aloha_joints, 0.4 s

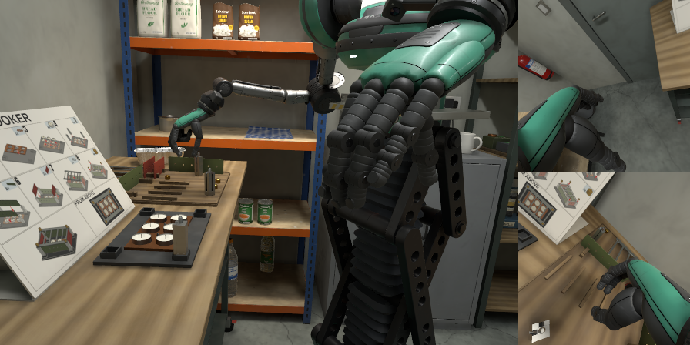R joints -34 29 31 119 31 -60 13, 316 -474 987, 1 0 -100, 93 -37 1, 27, tips 15 26 125, 24 68 125, 7 69 125, -10 40 67, -21 39 60. L joints -13 48 15 130 42 -79 20, 392 336 1113, 0 1 -100, -100 1 0, 96, tips 15 12 123, 21 -106 124, 4 -106 125, -13 -107 122, -28 -104 102. Torso joints 462. Base. Camera 639 547 1191, -48 -85 -24, -87 48 3
[-0.234, 0.833, 0.266, 2.270, 0.734, -1.374, 0.344, 1.00, 0.015, 0.012, 0.123, 0.021, -0.106, 0.124, 0.004, -0.106, 0.125, -0.013, -0.107, 0.122, -0.028, -0.104, 0.102, -0.593, 0.498, 0.549, 2.074, 0.544, -1.049, 0.235, 0.29, 0.015, 0.026, 0.125, 0.024, 0.068, 0.125, 0.007, 0.069, 0.125, -0.010, 0.040, 0.067, -0.021, 0.039, 0.060, 0.462, 0.000, 0.000, 0.000]

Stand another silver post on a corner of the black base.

[-0.233, 0.833, 0.266, 2.271, 0.734, -1.374, 0.344, 1.00, 0.015, 0.012, 0.123, 0.021, -0.106, 0.124, 0.004, -0.106, 0.125, -0.013, -0.107, 0.122, -0.028, -0.104, 0.102, -0.613, 0.423, 0.725, 2.001, 0.478, -1.082, 0.346, 0.29, 0.015, 0.025, 0.125, 0.024, 0.068, 0.125, 0.007, 0.069, 0.125, -0.010, 0.040, 0.067, -0.021, 0.039, 0.060, 0.462, 0.000, 0.000, 0.000]
